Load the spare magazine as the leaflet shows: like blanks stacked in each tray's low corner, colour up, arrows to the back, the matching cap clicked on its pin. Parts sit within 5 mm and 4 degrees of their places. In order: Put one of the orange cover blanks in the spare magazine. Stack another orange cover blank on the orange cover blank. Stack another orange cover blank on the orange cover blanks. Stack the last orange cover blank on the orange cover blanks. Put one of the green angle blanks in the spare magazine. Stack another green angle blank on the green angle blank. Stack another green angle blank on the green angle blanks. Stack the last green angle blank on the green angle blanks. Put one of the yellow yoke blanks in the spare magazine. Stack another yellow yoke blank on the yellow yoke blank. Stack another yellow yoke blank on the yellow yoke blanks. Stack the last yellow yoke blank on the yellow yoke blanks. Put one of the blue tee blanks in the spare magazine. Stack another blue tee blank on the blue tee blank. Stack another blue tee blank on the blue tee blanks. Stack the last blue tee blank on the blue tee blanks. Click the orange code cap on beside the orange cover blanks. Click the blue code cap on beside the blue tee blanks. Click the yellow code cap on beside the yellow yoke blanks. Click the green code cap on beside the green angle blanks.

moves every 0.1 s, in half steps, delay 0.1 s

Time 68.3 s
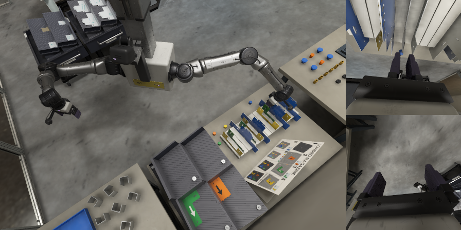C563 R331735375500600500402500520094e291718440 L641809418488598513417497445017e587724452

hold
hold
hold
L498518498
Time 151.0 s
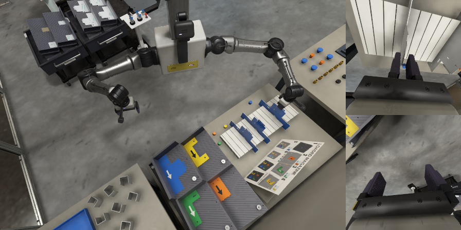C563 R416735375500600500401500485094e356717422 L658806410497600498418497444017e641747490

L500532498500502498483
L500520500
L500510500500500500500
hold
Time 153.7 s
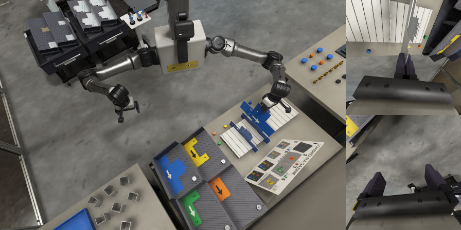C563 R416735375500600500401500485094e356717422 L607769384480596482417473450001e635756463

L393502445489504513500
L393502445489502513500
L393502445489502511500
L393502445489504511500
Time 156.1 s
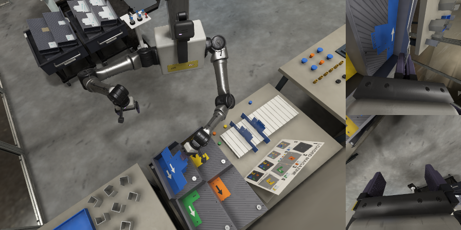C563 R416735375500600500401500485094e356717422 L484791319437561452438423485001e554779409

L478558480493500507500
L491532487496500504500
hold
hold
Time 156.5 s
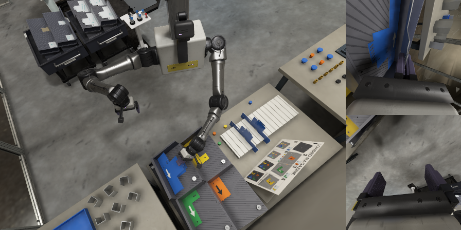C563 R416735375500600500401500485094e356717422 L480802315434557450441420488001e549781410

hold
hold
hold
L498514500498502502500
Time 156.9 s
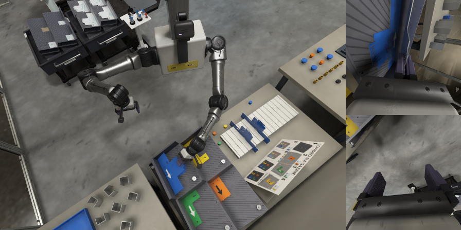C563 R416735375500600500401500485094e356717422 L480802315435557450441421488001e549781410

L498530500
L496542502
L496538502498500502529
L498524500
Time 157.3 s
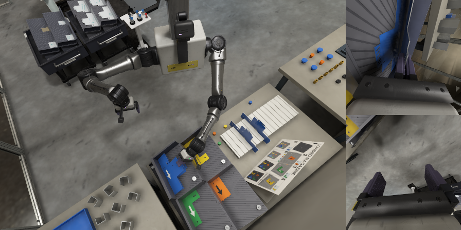C563 R416735375500600500401500485094e356717422 L480809315434556450441420489001e547783412

hold
hold
hold
hold
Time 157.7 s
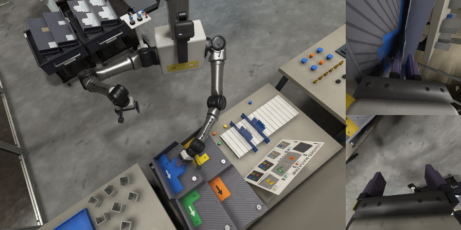C563 R416735375500600500401500485094e356717422 L480810315433555450441420489023e547784412

hold
hold
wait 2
L519490512e534508503
L540478525502500500486
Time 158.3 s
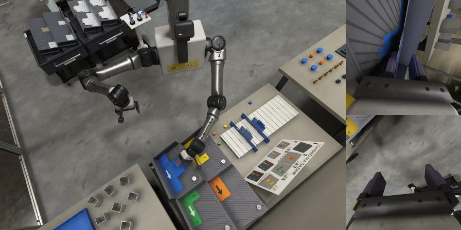C563 R416735375500600500401500485094e356717422 L480810315433555450442420489031e549784412

L563460537504500496500
L574442544505498494500
L582436547509498489500
L591444548513496487500
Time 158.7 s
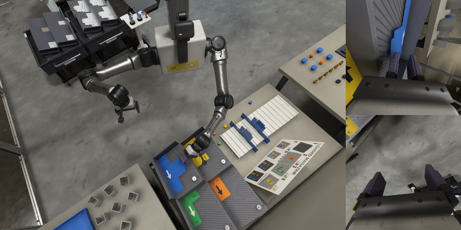C563 R416735375500600500401500485094e356718422 L492800323436558450439422486017e566786415

L599464550517496484500
L607486553517496484500
L611500553517496483500e591488532
L613506552517496483500
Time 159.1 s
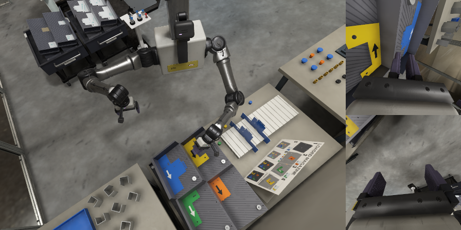C563 R416735375500600500401500485094e356718422 L510794332443568455433429478017e579785419

L613506552517496483500
L613506552517496483500
L613506552517496483500
L615508552519496484500
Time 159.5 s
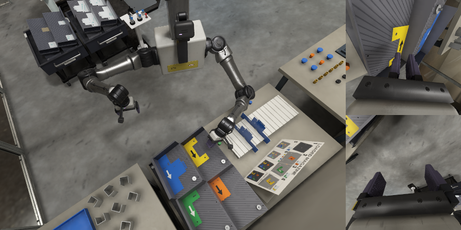C563 R416735375500600500401500485094e356718422 L535795344454580462425442468017e600782429

L615508552519496484500
L615506552517496483500
L613504552517496483500
L613506552517496483500
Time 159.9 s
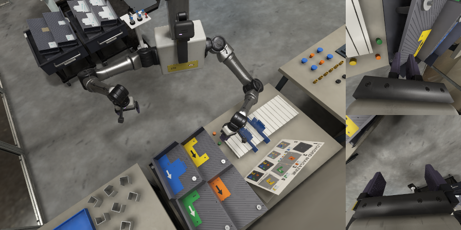C563 R416735375500600500401500485094e356718422 L555796354463588469421453460017e610779436

L613506552517496483500e559464551
L613506552517496483500
L613504552517494483500
L613504552517494484500
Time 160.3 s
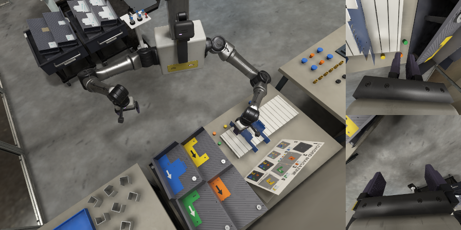C563 R416735375500600500401500485094e356718422 L581798366477595480417470452017e624771450

L611504553517496484500
L611502553517496483500
L609502551517496483500
L605504549515496485500
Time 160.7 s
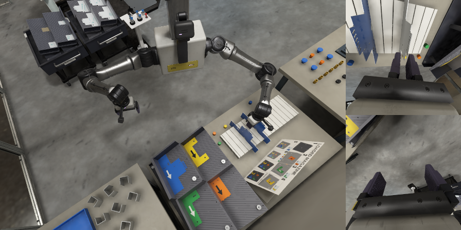C563 R416735375500600500401500485094e356718422 L601798375487599489417483448017e630766458

L584508539511496487500
L561510529509496489500
L529508516
hold
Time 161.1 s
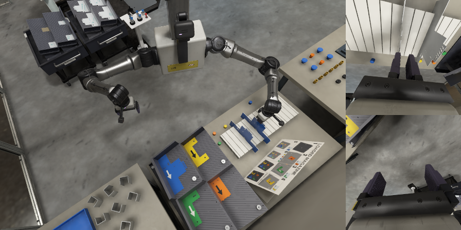C563 R416735375500600500401500485094e356718422 L619800384497600498417496444017e635761466

hold
L500500498
L500502498
L500514500
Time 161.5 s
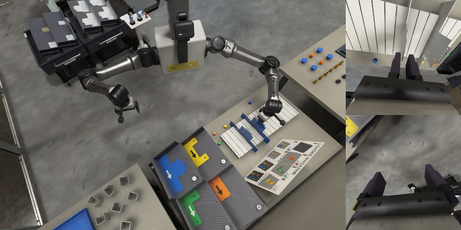C563 R416735375500600500401500485094e356718422 L620800384497600498417496444017e635761466

L498528500
L498538500
L498542498
L498540498502500498500
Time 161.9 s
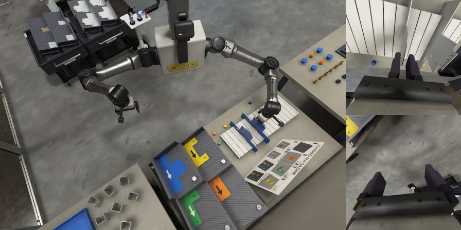C563 R416735375500600500401500485094e356718422 L619807384497600498417496444017e634764466

L500534500502500498483
L500520500
L500510500
hold
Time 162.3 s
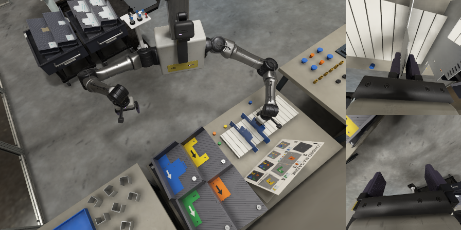C563 R416735375500600500401500485094e356718422 L619812384498600499417498444017e633766465

hold
hold
hold
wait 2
L500476502
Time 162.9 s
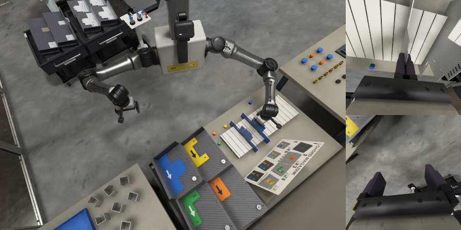C563 R416735375500600500401500485094e356718422 L619812384498600499417498444001e633766465

L500450502
L502422500
L504406498
L504392498e509460491
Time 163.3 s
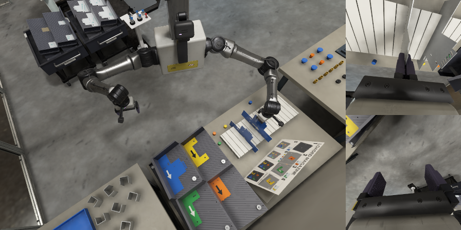C563 R416735375500600500401500485094e356718422 L619801385498600499417498444001e634763465

L500384498
L487382493498500502500
L471388484494502505500e500458472
L441414471491502509500e495458462
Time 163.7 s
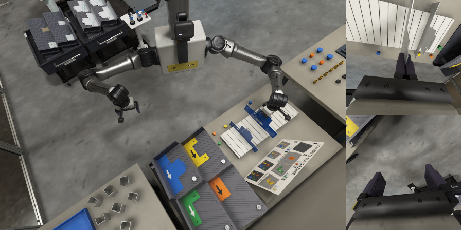C563 R416735375500600500401500485094e356718422 L617775383496600498417496445001e635753461

L418440459489502511500e488470455
L398472453487504513500e477496446
L389492449487506515500e471512444
L387504448485504515500
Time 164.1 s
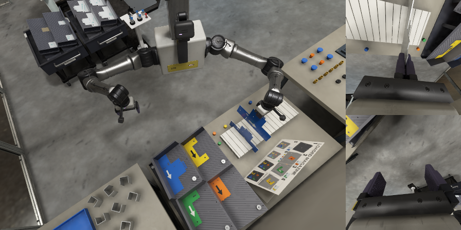C563 R416735375500600500401500485094e356717422 L598768374488599489416484447001e631751450

L389504447485504515500
L391504447485504515500
L391504447485504515500
L389504447485504515500
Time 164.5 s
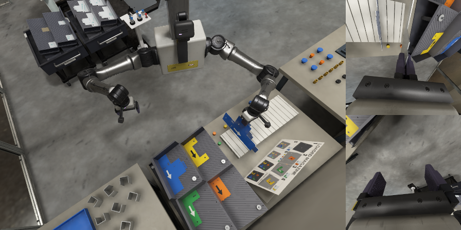C563 R416735375500600500401500485094e356717422 L575769363477595480418470452001e623756439

L389504449485506515500
L389504449487506515500
L389504447485504515500
L389504445485504515500
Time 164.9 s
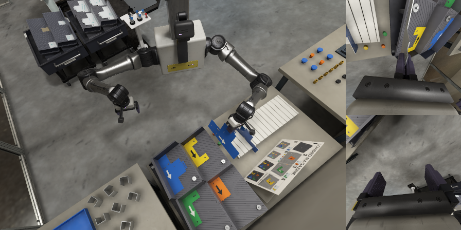C563 R416735375500600500401500485094e356717422 L552770353467590472420457458001e611761427

L389504447485504515500
L391502449485504515500
L391502449485504515500
L391502447485504515500
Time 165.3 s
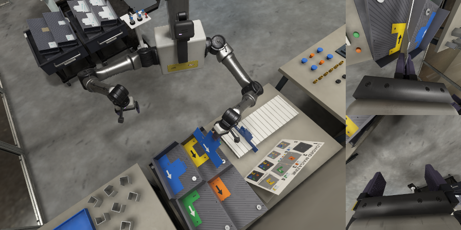C563 R416735375500600500401500485094e356717422 L530771342457583464424445465001e597765417

L389504447485504517500
L389504447485504517500
L391510449485504515500
L397522449483504516500
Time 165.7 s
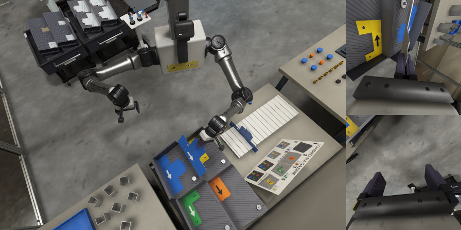C563 R416735375500600500401500485094e356717422 L510772333448575459429436472001e584767411

L403540448483504516500
L415562451485504515500
L428578456487504513500
L444590459489502511500
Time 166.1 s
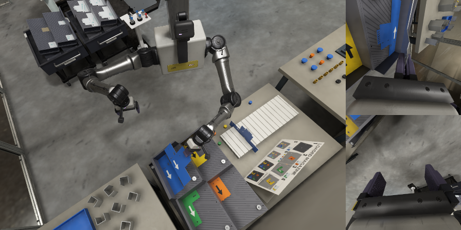C563 R416735375500600500401500485094e356717422 L489784322439564453436425482001e563774408

L455592464489502511500
L467580471491502509500
L476560480493502507500
L489532487
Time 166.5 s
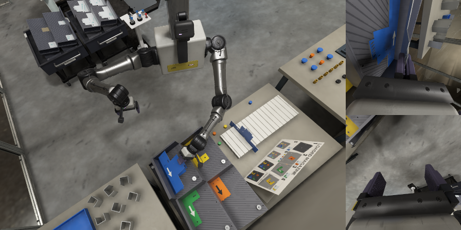C563 R416735375500600500401500485094e356717422 L481800316435557451440421488001e552779409

hold
hold
hold
L498514502498500502500e504504502
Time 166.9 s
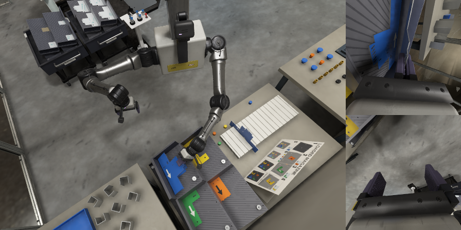C563 R416735375500600500401500485094e356717422 L481801315435557450440421488001e551779409

L496530502498500504500
L496540502
L496538502500500502529
L498524500
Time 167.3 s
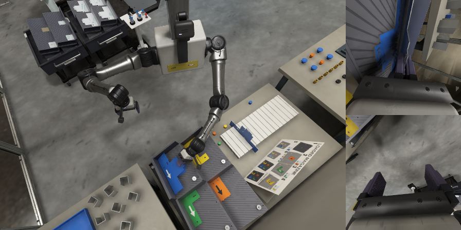C563 R416735375500600500401500485094e356717422 L480809316434556450441420488001e549781410

hold
hold
L500498500
hold
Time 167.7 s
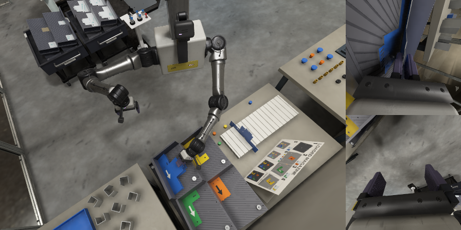C563 R416735375500600500401500485094e356717422 L480809315434556450441420488019e549781410

hold
hold
hold
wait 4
L517490511
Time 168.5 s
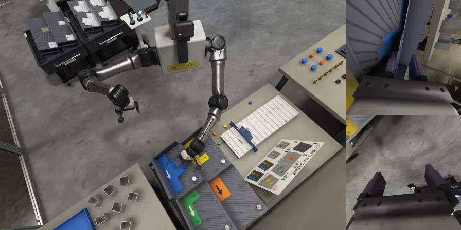C563 R416735375500600500401500485094e356717422 L480810315434556450441420488031e549782411

L538480523500498500486
L565466536506498495500
L580460545511498489500
L595464548515496485500
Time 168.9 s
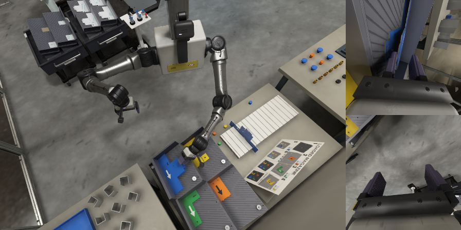C563 R416735375500600500401500485094e356717422 L488805321435558451440421486024e563784414

L600478547518494480500e596488516
L606490547520494480500e592482518
L608496547520496480500
L610500547520496480500
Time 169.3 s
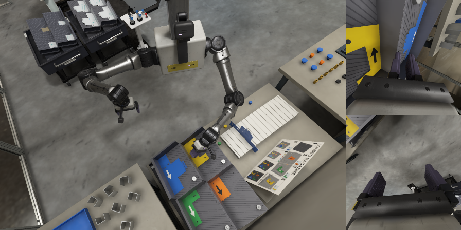C563 R416735375500600500401500485094e356718422 L506801329444570455432431476017e578783416

L608500547518496480500
L608498547518496480500
L610500547520496480500
L610500545520494480500
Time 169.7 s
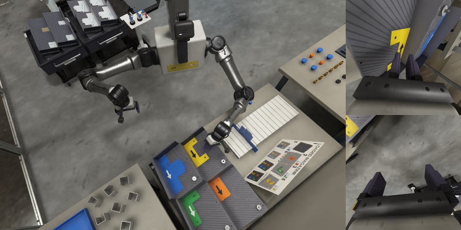C563 R416735375500600500401500485094e356717422 L528800339456582463425444466017e593779423

L610498547520494480500
L610498547518494480500e563468535
L610498547519496482500
L612498546520496480500
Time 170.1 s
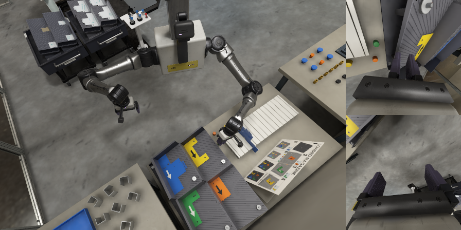C563 R416735375500600500401500485094e356717422 L553800350471592474419462455017e610773432

L611496549520494480500
L609496549518494480500
L608498547519494482500
L606498545519496482500
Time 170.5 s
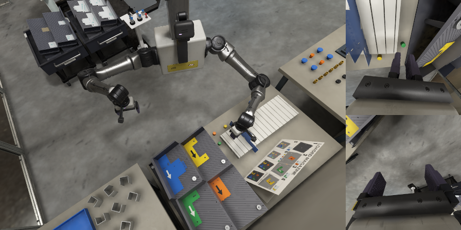C563 R416735375500600500401500485094e356717422 L573799359483597484417477449017e617769438

L602498543519496482500
L581502535515496485500
L558506525511496489500
L529506514505498494500
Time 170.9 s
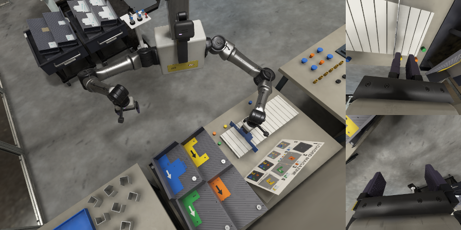C563 R416735375500600500401500485094e356717422 L594799368495600496417494444017e625764446

hold
hold
hold
L498514500500502500500
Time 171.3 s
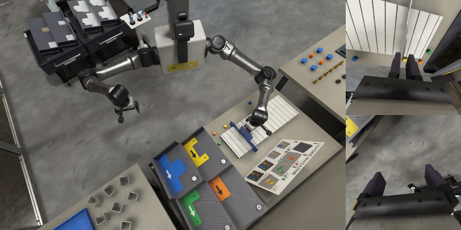C563 R416735375500600500401500485094e356717422 L597800369497600498418497443017e625764446

L496528500502502498500
L496540500e498508500
L498542500
L500540500
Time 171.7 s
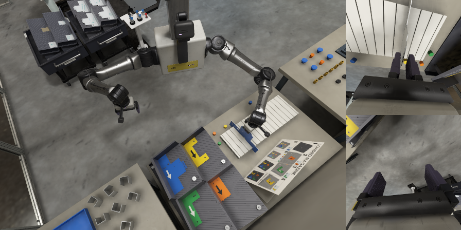C563 R416735375500600500401500485094e356718422 L596807369498600499417498444017e625765446

L500534500500500500483
L498522498
hold
L500502500
